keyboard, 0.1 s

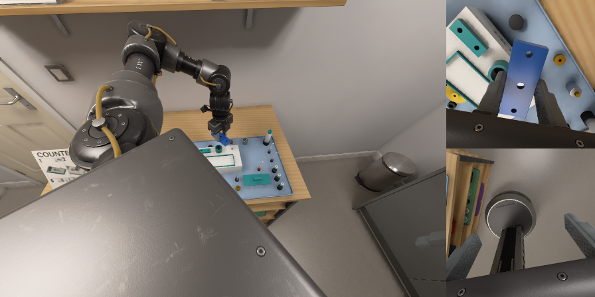R 409 340 -12, 0 100 0, 62 0 -78, 110. L -10 592 503, 0 100 0, 71 0 70, 37. Base. Head 52 54. Camera 733, 0 81 59, 100 0 0

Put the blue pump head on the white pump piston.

L> a24 f1 w1 e2 x10
